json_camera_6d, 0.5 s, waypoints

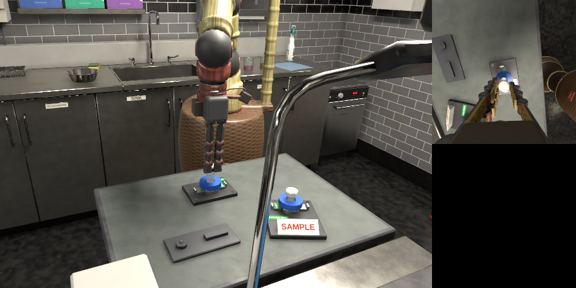R -14 44 858, -3 92 40, -29 -39 87, 26. Base. Camera 486, 3 -91 -41
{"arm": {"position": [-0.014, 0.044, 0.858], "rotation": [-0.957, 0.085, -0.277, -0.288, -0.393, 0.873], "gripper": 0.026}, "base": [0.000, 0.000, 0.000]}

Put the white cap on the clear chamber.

{"arm": {"position": [-0.012, 0.064, 0.867], "rotation": [-0.957, 0.086, -0.277, -0.288, -0.393, 0.873], "gripper": 0.013}, "base": [0.000, 0.000, 0.000]}
